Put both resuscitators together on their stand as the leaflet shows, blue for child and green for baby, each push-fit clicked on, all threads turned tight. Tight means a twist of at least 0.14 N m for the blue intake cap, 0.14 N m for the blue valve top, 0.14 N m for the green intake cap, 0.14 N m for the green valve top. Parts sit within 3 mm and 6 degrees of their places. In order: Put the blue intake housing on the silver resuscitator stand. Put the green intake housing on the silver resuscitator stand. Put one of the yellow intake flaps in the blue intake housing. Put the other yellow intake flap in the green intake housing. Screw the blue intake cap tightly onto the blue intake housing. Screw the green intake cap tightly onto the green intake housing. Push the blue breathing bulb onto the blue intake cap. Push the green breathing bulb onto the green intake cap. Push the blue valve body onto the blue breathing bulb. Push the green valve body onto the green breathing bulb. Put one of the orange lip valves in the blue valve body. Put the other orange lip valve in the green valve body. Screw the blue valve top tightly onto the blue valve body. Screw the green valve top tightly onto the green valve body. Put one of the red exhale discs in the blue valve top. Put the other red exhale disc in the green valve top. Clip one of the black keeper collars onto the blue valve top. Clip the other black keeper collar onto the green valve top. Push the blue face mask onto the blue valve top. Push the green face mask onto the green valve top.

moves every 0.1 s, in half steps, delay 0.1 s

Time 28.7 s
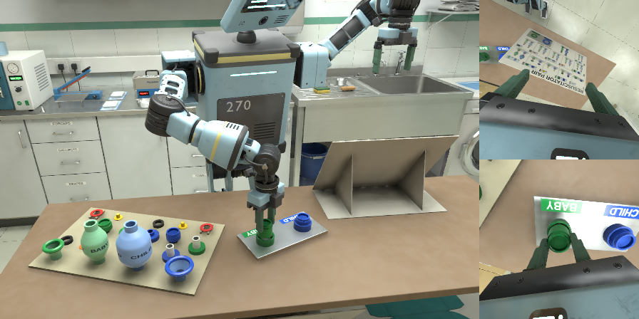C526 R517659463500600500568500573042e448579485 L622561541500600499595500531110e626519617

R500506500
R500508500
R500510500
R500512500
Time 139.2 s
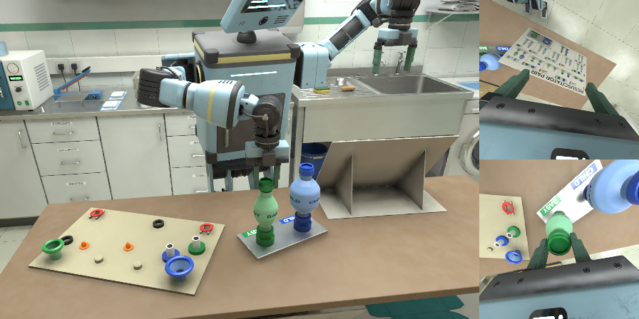C526 R517625464500600500600500508042e444560486 L622562541500600499595500531110e626519617

R500508500
hold
hold
R500512500
R500520500
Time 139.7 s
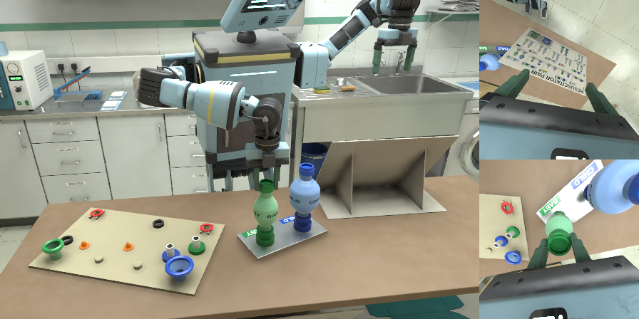C526 R518626464501600500600499508042e445560486 L622562541500600499595500531110e626519617

R498526501
R498534501
R497534499
hold
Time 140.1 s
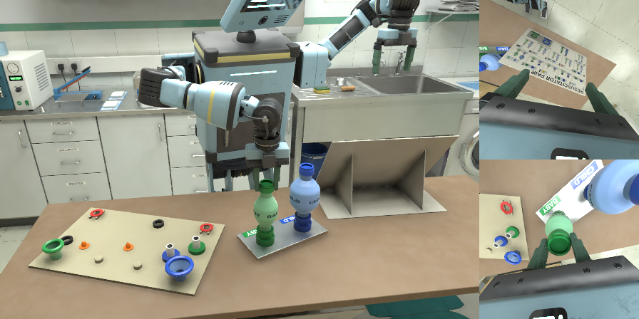C526 R518626464500600499600500508042e445560486 L622562542500600499595500531110e626519617

hold
hold
R498522501
R498512501
R498506501
